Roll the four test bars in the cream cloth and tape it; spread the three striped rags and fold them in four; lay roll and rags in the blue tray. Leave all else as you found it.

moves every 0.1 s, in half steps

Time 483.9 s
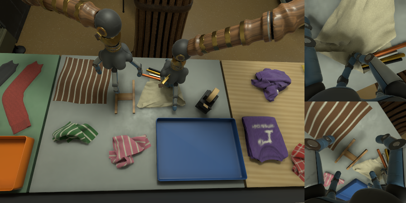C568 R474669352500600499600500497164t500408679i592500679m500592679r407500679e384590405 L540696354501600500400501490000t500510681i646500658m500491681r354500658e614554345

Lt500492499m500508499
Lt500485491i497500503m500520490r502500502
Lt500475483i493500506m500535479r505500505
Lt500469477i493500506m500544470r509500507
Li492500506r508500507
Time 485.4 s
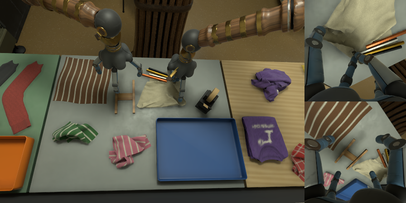C568 R474668352500600499600500497164t500408679i592500679m500592679r407500679e384590405 L548688358500600500400500490000t500511682i618500676m498496681r375500673e623547346

hold
Lr504500502
hold
hold
Lr502500501
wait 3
Lr501500500
hold
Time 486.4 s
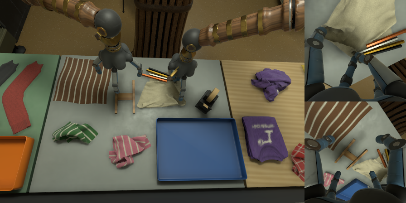C568 R474669352500600499600500497164t500408679i592500679m500592679r407500679e384590405 L548687359501600500400501490000t500511682i616500677m498496681r383500676e623546346

Lr501500500
Lr502500501
hold
hold
Lr501500500
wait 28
R503498503 L510498508498500504500
R507500505500502500500 L517496511499500508500
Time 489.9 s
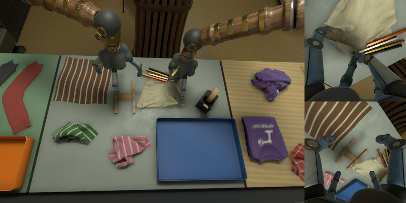C568 R474669352500600499600500497164t500408679i592500679m500592679r407500679e384590405 L549687359499600500400499490000t500511682i616500677m498496681r385500677e624546346

R513500505500504500500 L524494516500500511500
R517500507500504500500 L529494519499500513500
R520500508500504500500 L532494522500498515500
R524500510 L532496522500498515500
R526500511500504500500 L531498524500500515500
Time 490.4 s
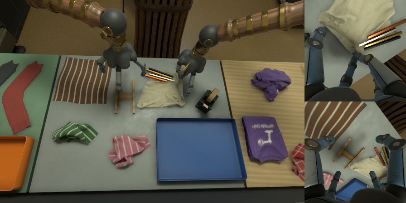C568 R479669354501600499600499494164t500408679i592500679m500592679r407500679e387592403 L556686364487599499401487489000t500511682i616500677m498496681r385500677e641546353

R526502511500504500500 L529498523500500515500
R534504512500506500500 L527502524501498513500
R543506516500508500500 L529508525501498513500
R553508518500508500500 L528516527501500513500
R563512520500508500500 L529520529499500513500
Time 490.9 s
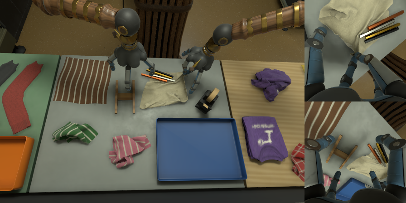C568 R491671358501600500599499487165t500408679i592500679m500592679r407500679e393598400 L563688371474597500404474489000t500511682i616500677m498496681r385500677e657550362

R567514521500510500500 L527522529499500513500
R567516521500510500500 L524520525501500513500
R561518519500508500500 L518518518501500513500e540522540
R553520518500508500500 L512512512499500513500e539522542
R544524514498506499500 Le522512524
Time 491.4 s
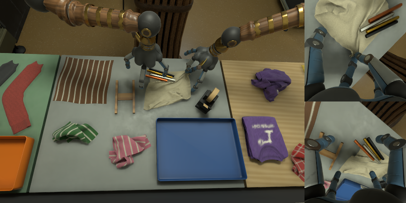C568 R507676362500600500598500478165t500408679i592500679m500592679r407500679e407608394 L568693375463593500408463489000t500511682i616500677m498496681r385500677e669556375

R536530513498504499500 L501500503
R532534511500504500500
R530538510500506500500 L499498502
R528540510
R524538510499504497500
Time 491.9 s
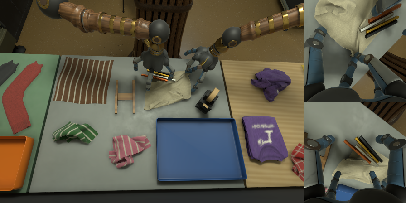C568 R516687365500600500597500474165t500408679i592500679m500592679r407500679e416615394 L568693375463593500408463489000t500511682i616500677m498496681r385500677e670557376

R517530507
R511522505500502500500
R505512504
hold
hold
hold
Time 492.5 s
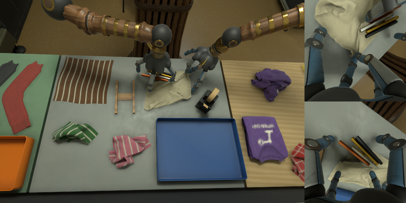C568 R518691365500600500596500473165t500408679i592500679m500592679r407500679e418617395 L568693375463593500408463489000t500511682i616500677m498496681r385500677e670557376

hold
hold
R498500499
hold
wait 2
R499506502498498499500e499510497
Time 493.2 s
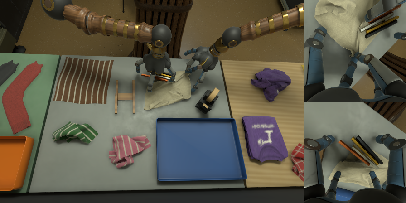C568 R518691365500600500596500473165t500408679i592500679m500592679r407500679e418617395 L568693375463593500408463489000t500511682i616500677m498496681r385500677e670557376

R499514502
R499518502500496500500
R499520502500494500500
R499520502
R499514502500496500500
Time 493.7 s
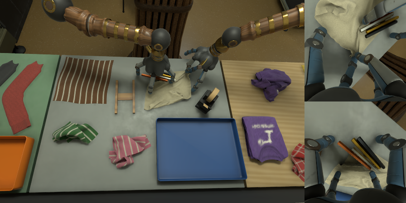C568 R518696365500600499597500476165t500408679i592500679m500592679r407500679e418619394 L568693375463593500408463489000t500511682i616500677m498496681r385500677e671557376

R499508502
hold
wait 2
Rt500507500i495500500m500495500r505500500
Rt500512500i489500500m500489500r510500500
Rt500512500i488500500m500488500r512500500
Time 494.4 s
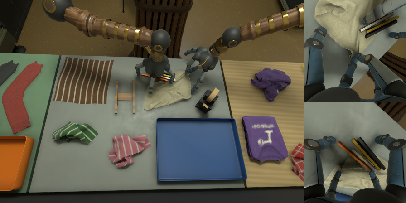C568 R518697365500600500597500478158t500412679i590500679m500590679r410500679e419618394 L568693375463593500408463489000t500511682i616500677m498496681r385500677e671557376

Rt500498500i498500500m500498500r502500500
Rt500502501i493500501m500492501r507500501
Rt500509500i486500500m500483500r514500500
Rt500514500i480500500m500478500r519500500
Rt500516499i482500499m500478499r517500499
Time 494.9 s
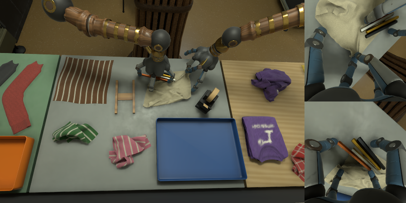C568 R518697365500600500597500478145t500418679i571500679m500582679r429500679e419618394 L568693375463593500408463489000t500511682i616500677m498496681r385500677e671557376

Rt500517499i488500499m500477499r512500499
Rt500515499i496500499m500480499r503500499
Ri502500500m500481499r498500500
Rt500512500i505500501m500483500r495500501
Rt500511500i506500501m500485500r494500501
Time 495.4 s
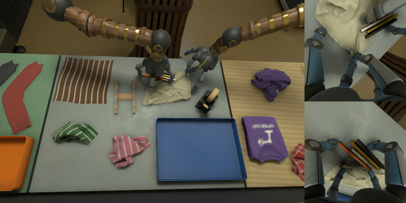C568 R518697365500600500597500478144t500419679i563500678m500583679r436500679e418618394 L568693375463593500408463489000t500511682i616500677m498496681r385500677e671557376

Rt500509500i506500500m500486500r494500500
Rm500487500r495500500
Rt500508500i504500500m500488500r496500500
Ri503500500r497500500
Ri503500500m500488500r497500500
hold
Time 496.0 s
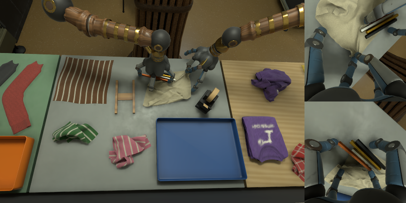C568 R518697365500600500597500478145t500419679i570500679m500584679r429500679e418618394 L568693375463593500408463489000t500511682i616500677m498496681r385500677e671557376

R499496502t500507500m500489500
R499490502
R499482502i501500500r499500500
R499480502
R499482502
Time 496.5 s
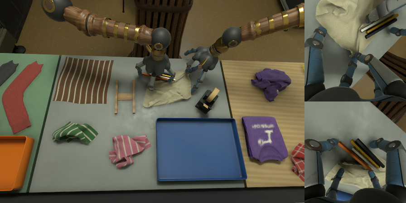C568 R518694365500600500597500478145t500419679i572500678m500584679r428500679e418618394 L568693375463593500408463489000t500511682i616500677m498496681r385500677e671557376

hold
hold
hold
R493490497500498500500
R483484493500496500500
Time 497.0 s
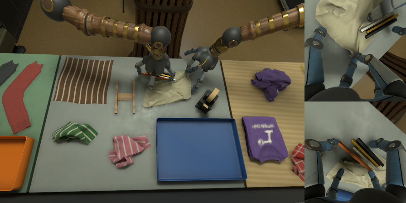C568 R517692364500600500598500479145t500419679i572500678m500584679r427500679e418617393 L568693375463593500408463489000t500511682i616500677m498496681r385500677e671557376

R474480489500494500500
R469480485500492500500
R466482484500492500500
R462488482500492500500
R455492477500492500500
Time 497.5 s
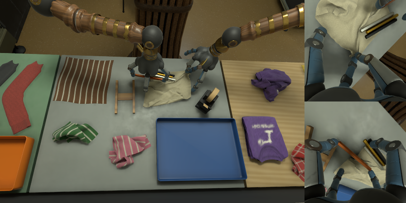C568 R508688359500600500599500486145t500419679i572500678m500584679r427500679e411612393 L568693375463593500408463489000t500511682i616500677m498496681r385500677e671557376

R449496472500492500500
R438498468500494500500
R430500465500494500500
R431500463500492500500
R435500464500492500500
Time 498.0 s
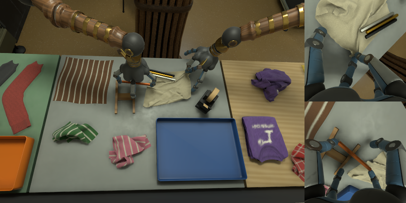C568 R491689350500600500600500493145t500419679i572500678m500584679r427500679e400603395 L568693375463593500408463489000t500511682i616500677m498496681r385500677e671557376

R447500471500492500500
R459500479500494500500
R472504489500494500500
R483508493
R489514495499498502500
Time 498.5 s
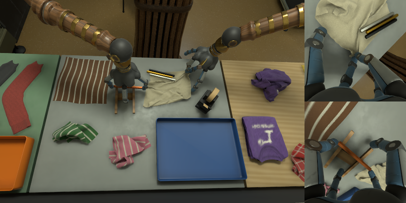C568 R482691345501600500600499498145t500419679i572500678m500584679r427500679e394599397 L568693375463593500408463489000t500511682i616500677m498496681r385500677e671557376

R491516496499496502500
R492516499
R496512500498498499500
R497506501
hold
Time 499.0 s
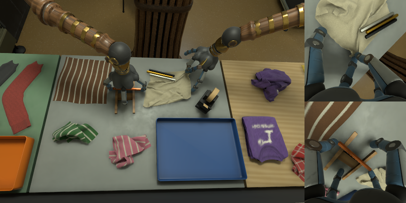C568 R481694344500600499600500500145t500419679i572500678m500584678r427500679e394599398 L568693375463593500408463489000t500511682i616500677m498496681r385500677e671557376

hold
Ri501500500r499500500
Rt500502502i512500502m500494502r489500501
Rt500491503i535500499m500506503r468500499
Rt500478502i556500489m500517502r442500488
Rt500474499i552500483m500519500r448500485
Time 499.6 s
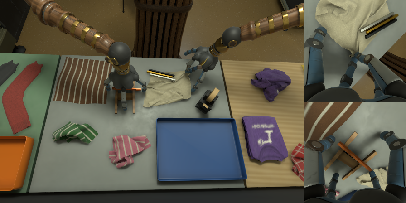C568 R481694344500600499600500500173t500403682i617500675m500595681r382500675e394599398 L568693375463593500408463489000t500511682i616500677m498496681r385500677e671557376

R501500503t500484498i535500483m500515498r464500483
Rt500492498i517500489m500511498r484500489
Rt500496499i508500494r493500494
Ri506500496
R501496503t500506500i505500496m500497500r494500494
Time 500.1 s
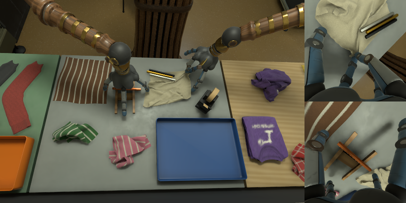C568 R481694344500600499600500500195t500389679i645500659m500610679r359500662e394599398 L568693375463593500408463489000t500511682i616500677m498496681r385500677e671557376

R504484506500502500500t500512500m500491500 L501500503499500502500
R509472510t500512500m500488500 L501502503498502504500
R515468515500504500500t500509499i502500498m500489499 L504504502498502506500e506502507
R520470519500506500500t500506500m500496500 L504502502500502506500e508506512
R527478524500508500500t500505500m500496500 L501502503500502504500e509506510
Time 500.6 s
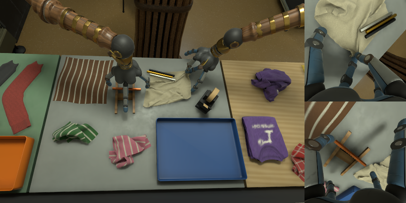C568 R485687348500600499600500496170t500406679i643500661m500596679r359500662e394599398 L568694375460591500409460491000t500511682i616500677m498496681r385500677e673558378

R537486526500508500500t500497501i503500497m500494501r495500496 L502502501498502504500e506504507
R548492531500508500500t500496500m500498500r495500495 L502502501e506504507
R555492534500506500500t500502500m500499500 L502502501499500502500e504504506
R563494541502506501500t500506500i503500497m500494501r497500497 L501502503501500503500e502506505
R565494542500506500500t500502499i505500496m500500499r496500496 Le503502503
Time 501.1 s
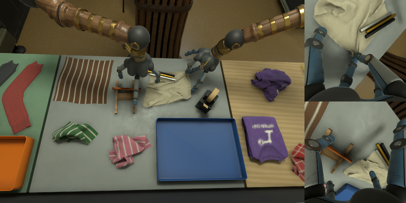C568 R499685357500600500599500489162t500408680i641500662m500590680r359500662e402605395 L569695375457590500410458491000t500511682i616500677m498496681r385500677e675560381

R567496541500506500500t500502500i504500496m500496500 L499500502498500504500
R566496540500506500500t500500499i505500496m500503499
R562498539501506498500i505500496
R554498537501506498500t500499500r495500496 L497498501499500502500
R546502534500506500500i502500498
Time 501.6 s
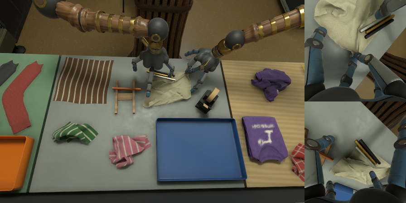C568 R516685367500600500599500483164t500408679i646500658m500591679r358500662e414614392 L568695375456590499411456492000t500511682i616500677m498496681r385500677e676561383

R543508533500506500500
R539514531500506500500r496500496
R535516530500506500500
R529518523498506499500
R524520516498506499500r496500496
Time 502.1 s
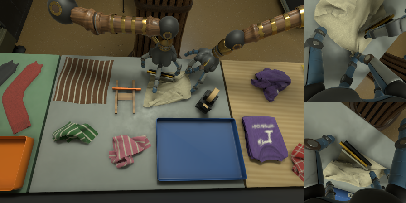C568 R525689373500600500597500478164t500407679i646500658m500592679r357500660e423620393 L568695375455590499411456492000t500511682i616500677m498496681r385500677e676561383

R517522511
R511522505r497500497
R508522501
R507522503
R506520502
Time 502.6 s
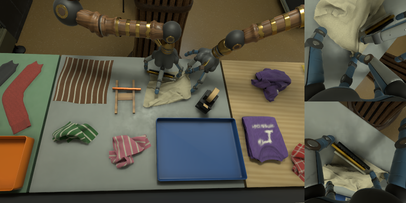C568 R529696374500600500597500476164t500407679i646500658m500592679r358500661e427623394 L568695375455590499411456492000t500511682i616500677m498496681r385500677e676561383

R503514503r497500497
R501506503
hold
R497500501r497500497
hold
Rr497500497
Rr494500494
Rt500506500m500494500
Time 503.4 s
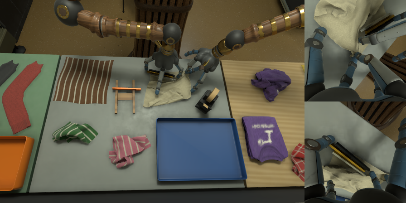C568 R530697374500600499597500477164t500407679i646500658m500592679r361500664e427623394 L568695375455590499411456492000t500511682i616500677m498496681r385500677e676561383

Rt500511500m500488500
Rt500511500m500488500
Rt500508500m500494500
Rt500496500m500496500r494500495
Rt500502501i496500504m500487501r497500497
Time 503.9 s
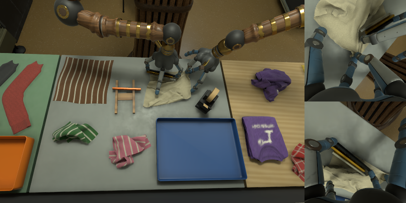C568 R530697374500600499597500476148t500415679i646500658m500582678r358500661e427623394 L568695375455590499411456492000t500511682i616500677m498496681r385500677e676561383

Rt500509501i492500506m500478500r502500501
Rt500515500i492500506m500477499r508500506
Ri492500506m500477498r508500506
Ri492500506r508500506
Rt500515499i492500505r508500505
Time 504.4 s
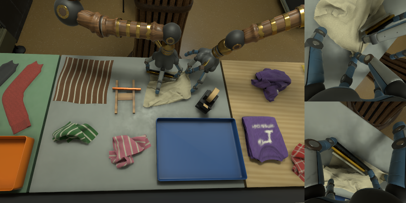C568 R530697374500600499597499477144t500415679i635500667m500579679r366500667e427623394 L568695375455590499411456492000t500511682i616500677m498496681r385500677e676561383

Ri492500505m500477498r508500505
Rt500516500i492500505r508500505
Ri492500505r508500505
Ri491500505r509500505
hold
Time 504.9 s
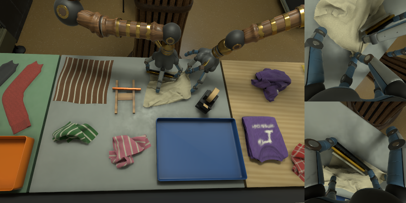C568 R530697374501600499597499477144t500415679i620500675m500579679r380500675e427623394 L568695375455590499411456492000t500511682i616500677m498496681r385500677e676561383

hold
R497490501i497500501m500476498r503500501
R496482500
R493478501
R495480502
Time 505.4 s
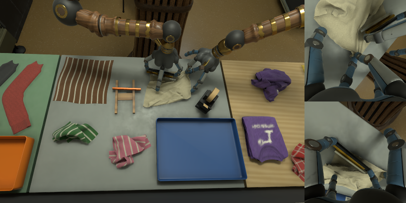C568 R529694374500600499597500477144t500415679i616500677m500579679r384500677e426623394 L568695375455590499411456492000t500511682i616500677m498496681r385500677e676561383

R497486501
hold
hold
hold
R490492498500498500500
R479486493500496500500
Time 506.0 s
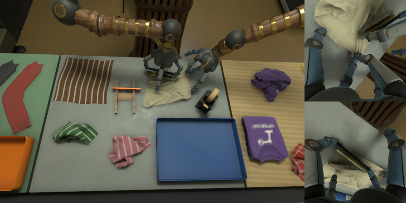C568 R528692373500600499597500478144t500415679i616500677m500579679r384500677e426622393 L569695375455590499411455492000t500511682i616500677m498496681r385500677e676561383

R469482487500492500500
R460482481500492500500
R455484479500492500500
R451488477500492500500
R442492474500492500500
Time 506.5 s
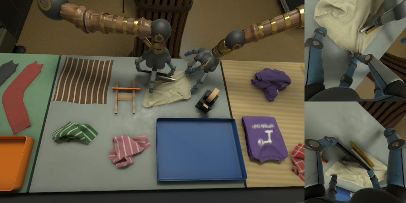C568 R518688368500600499599500484144t500415679i616500677m500579679r384500677e416615392 L568695375455590499411455492000t500511682i616500677m498496681r385500677e676561383

R429498468502492501500
R417500461502492501500
R408500455500492500500
R408498455500492500500
R415500458500494500500
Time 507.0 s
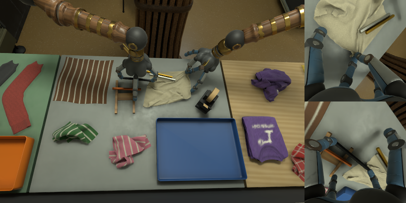C568 R493689356500600500600500493144t500415679i616500677m500579679r384500677e400604396 L568695375455590499411456492000t500511682i616500677m498496681r385500677e676561383

R429500466500494500500
R447502476500492500500
R468504484499494502500
R482508490499496502500
R487514495
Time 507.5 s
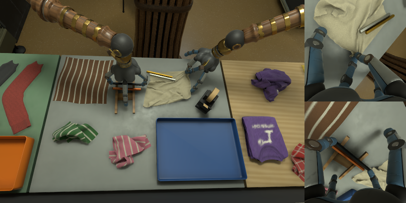C568 R482691351500600500600500498144t500415679i616500677m500579679r384500677e393598399 L568695375456590499411456492000t500511682i616500677m498496681r385500677e676561383

R488516497498496499500
R492516499
R494512500500498500500
hold
R501500503
hold
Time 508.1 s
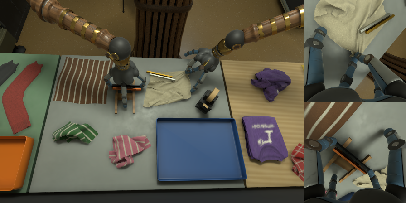C568 R481694350501600500600499500144t500415679i616500677m500578679r384500677e392598400 L568695375456590499411456492000t500511682i616500677m498496681r385500677e676561383

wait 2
Rt500514500i499500500m500480499r501500500
Rt500506500m500492500
Rt500499500i501500500m500501500r499500500
Rt500499500i501500500m500501500r499500500
Rt500499500m500502500
Rt500498500m500502500
Rt500496501m500504500
hold
Rt500496500i512500494m500507500r488500494
Rt500496499i519500489m500509500r483500490
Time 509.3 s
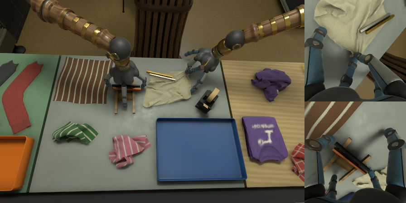C568 R481694350500600500600500500156t500408680i617500677m500584679r383500677e392598400 L568695375456590499411456492000t500511682i616500677m498496681r385500677e676561383

Rt500497499i522500486r480500487
Rt500499500i516500489r484500489
Rt500501500i511500492r488500491
Rt500503500i506500495r492500494
hold
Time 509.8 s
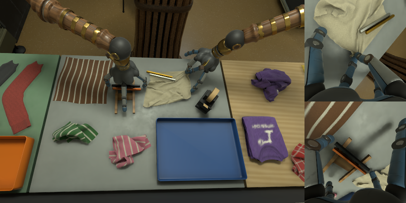C568 R481694350500600500600500500166t500406679i644500660m500592679r358500661e392598400 L568695375456590499411456492000t500511682i616500677m498496681r385500677e676561383

R504490502t500501500i502500498
R507476505500504500500r499500499
R514468508i502500498
R518468510500504500500i503500497
R527476513500506500500
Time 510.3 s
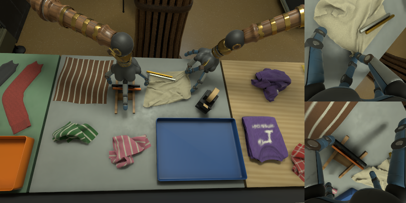C568 R484688351501600500600499498164t500408679i643500660m500592679r354500658e393598399 L568695375456590499411456492000t500511682i616500677m498496681r385500677e676561383

R532484517500508500500
R543490522500506500500i504500496
R550492525500506500500
R558494528500506500500
R562494532500504500500
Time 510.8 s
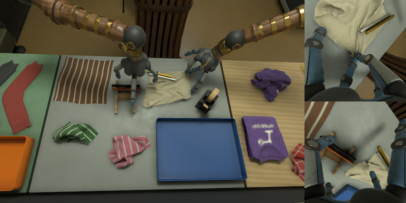C568 R496686357501600500600499491164t500408679i643500660m500592679r354500657e400603396 L568695375456590499411456492000t500511682i616500677m498496681r385500677e676561383

R562496532500504500500
R562496532500506500500
R557498530500506500500
R551498528500506500500
R543502527
